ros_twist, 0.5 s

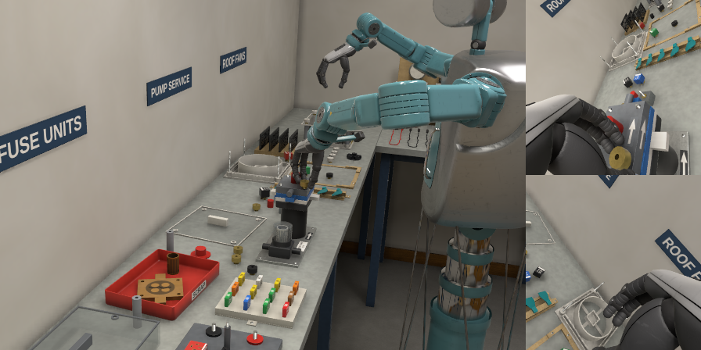R 473 -339 345, 0 0 -100, 97 26 0, 36, tips 14 21 124, 24 72 125, 6 73 125. L 450 200 181, 4 -1 -100, -70 71 -3, 30, tips 15 -24 124, 24 -69 125, 6 -69 125. Base. Camera 190 1695 699, 23 -92 -32, -97 -26 4

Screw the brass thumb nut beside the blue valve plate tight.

right_twist: {linear: {x: 0.000, y: 0.000, z: 0.000}, angular: {x: 0.00, y: 0.00, z: 0.00}}
right_gripper: {position: 0.036}
right_thumb: {thumb_x: 0.000, thumb_y: 0.000, thumb_z: 0.000}
right_index: {index_x: 0.000, index_y: 0.000, index_z: 0.000}
right_middle: {middle_x: 0.000, middle_y: 0.000, middle_z: 0.000}
left_twist: {linear: {x: 0.003, y: -0.002, z: 0.000}, angular: {x: -0.07, y: 0.01, z: 1.64}}
left_gripper: {position: 0.030}
left_thumb: {thumb_x: 0.000, thumb_y: 0.000, thumb_z: 0.000}
left_index: {index_x: 0.000, index_y: 0.000, index_z: 0.000}
left_middle: {middle_x: 0.000, middle_y: 0.000, middle_z: 0.000}
cmd_vel: {linear: {x: 0.000, y: 0.000}, angular: {z: 0.000}}
